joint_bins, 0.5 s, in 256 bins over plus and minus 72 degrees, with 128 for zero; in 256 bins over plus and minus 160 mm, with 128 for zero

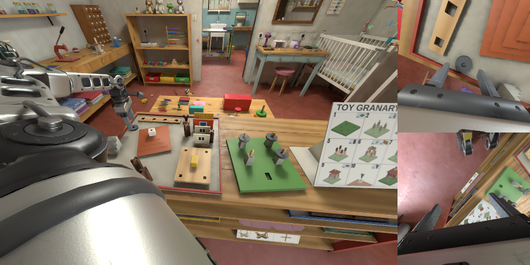R joints 152 47 -119 108 -47 98 -127, 343 -212 385, 0 0 -100, 0 100 0, 110. L joints 62 96 -87 66 -76 69 -70, 254 684 53, 0 0 -100, -59 -80 0, 64. Torso joints 381. Base. Head 43 43. Camera 100 57 480, 53 50 -68, 69 -73 0

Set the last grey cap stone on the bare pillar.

128 128 128 128 128 128 128 255 123 124 122 125 133 118 125 149 128 128 128 128 128 128
